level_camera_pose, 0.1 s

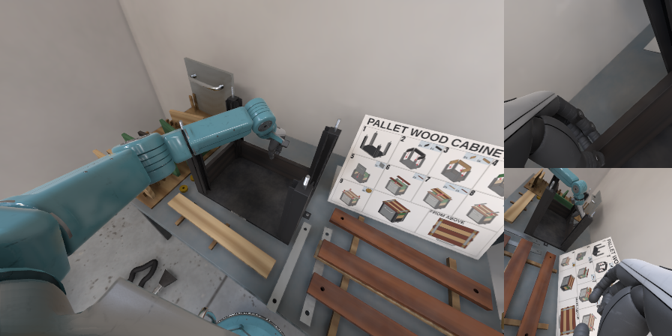R 573 223 33, 0 100 1, -49 -1 87, 19, tips 17 23 106, 17 71 107, 6 44 74. L 79 472 486, -4 100 -6, -53 -7 -84, 10, tips 14 -34 124, 24 -59 126, 7 -59 125. Base. Head 20 49. Camera 563, 0 75 66, 100 0 0
R643556258500600501451499587019t500500500i500500500m500500500 L520618371496600494447493416010t500500500i500500500m500500500 B500500500 E500500

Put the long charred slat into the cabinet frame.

R643556259500600500451500587020 L520619371496600493447492416011t500501500i500498500m500498500 E499500
